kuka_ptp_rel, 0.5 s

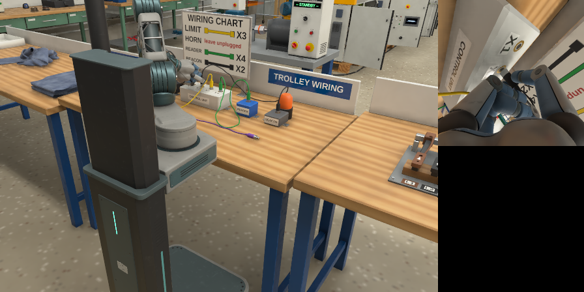R joints -60 8 30 122 50 -3 58, 590 311 960, 81 -19 -55, 52 -20 83, 0, tips 0 22 127, 14 0 155, 0 -18 95, -15 0 156. Torso joints 595. Base. Camera -718 -719 1468, 73 51 -46, 58 -82 0

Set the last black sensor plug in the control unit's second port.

PTP_REL {A1 -0.06, A2 0.02, A3 -0.12, A4 0.17, A5 0.04, A6 -0.04, A7 0.08}
SET_index({index_x 27.1, index_y 0.0, index_z 8.7})
SET_ring({ring_x -26.5, ring_y -1.0, ring_z 9.0})
